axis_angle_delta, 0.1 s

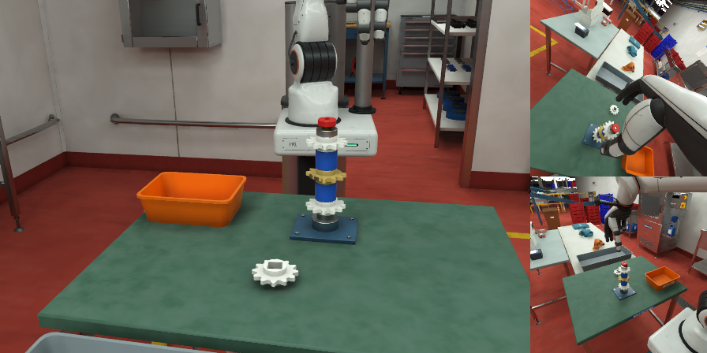R 524 136 428, 0 1 -100, 98 -21 0, 112, tips 22 0 177, 34 131 178, 9 134 178, -14 57 94, -30 55 85. Base. Camera 1603 39 517, -93 -11 -35, -11 99 -2

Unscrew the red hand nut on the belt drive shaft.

position: 0.6 -1.3 -1.8; rotation: -0.07 -0.01 -1.00 8.5; gripper: 9.0; thumb: 0.0 1.2 0.0; index: 0.0 -1.3 0.0; middle: 0.0 -1.2 0.0; ring: 0.0 0.0 0.0; little: 0.0 0.0 0.1
base: 0.0 0.0 0.0
